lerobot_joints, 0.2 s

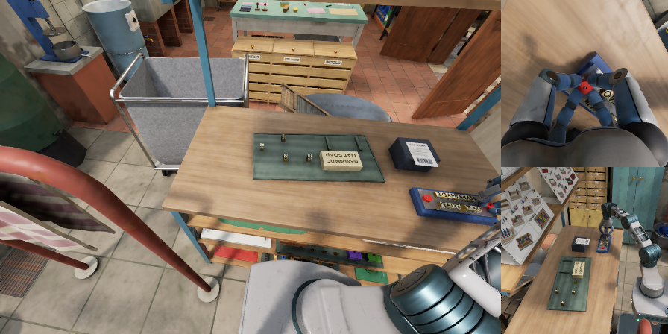R joints 80 -32 53 47 -1 81 -138, 438 -548 55, 0 0 -100, -1 100 0, 20, tips 0 -20 157, 21 0 157, 0 20 157, -19 0 157. Torso joints 546. Base. Camera 14 174 651, 60 9 -79, 15 -99 0
{"j1.pos": 79.6, "j2.pos": -31.6, "j3.pos": 52.7, "j4.pos": 46.7, "j5.pos": -0.7, "j6.pos": 80.7, "j7.pos": -137.7, "grip.pos": 13, "thumb_x.pos": 0.0, "thumb_y.pos": -19.6, "thumb_z.pos": 157.1, "index_x.pos": 20.6, "index_y.pos": 0.0, "index_z.pos": 157.2, "middle_x.pos": 0.0, "middle_y.pos": 19.7, "middle_z.pos": 157.2, "ring_x.pos": -18.8, "ring_y.pos": 0.0, "ring_z.pos": 157.3, "t1.pos": 546.3, "forward.pos": 0.0, "left.pos": 0.0, "turn_left.pos": 0.0}

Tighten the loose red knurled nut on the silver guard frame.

{"j1.pos": 76.6, "j2.pos": -27.7, "j3.pos": 50.9, "j4.pos": 49.8, "j5.pos": -0.9, "j6.pos": 79.4, "j7.pos": -108.9, "grip.pos": 3, "thumb_x.pos": 0.0, "thumb_y.pos": -13.6, "thumb_z.pos": 154.1, "index_x.pos": 9.7, "index_y.pos": 0.0, "index_z.pos": 152.2, "middle_x.pos": 0.0, "middle_y.pos": 8.7, "middle_z.pos": 152.2, "ring_x.pos": -8.8, "ring_y.pos": 0.0, "ring_z.pos": 152.3, "t1.pos": 546.4, "forward.pos": 0.0, "left.pos": 0.0, "turn_left.pos": 0.0}
